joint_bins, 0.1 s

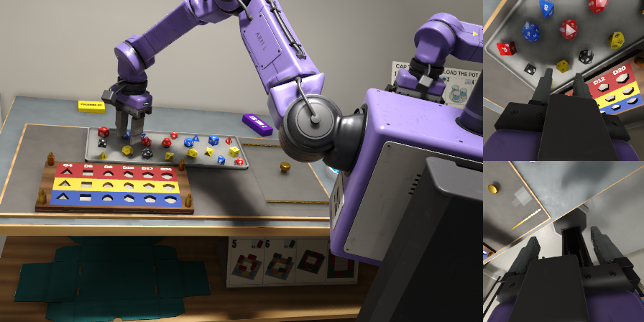R joints 120 19 86 108 86 105 -126, 358 20 1113, 0 0 -100, 0 -100 0, 94. L joints 138 32 -47 86 32 -53 -79, 355 650 924, 0 0 -100, -45 -89 0, 39. Torso joints 770. Base. Camera -661 319 1519, 86 3 -50, 15 -97 19

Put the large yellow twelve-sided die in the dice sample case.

128 128 128 128 128 128 128 255 127 128 128 127 128 128 128 107 128 128 128 128
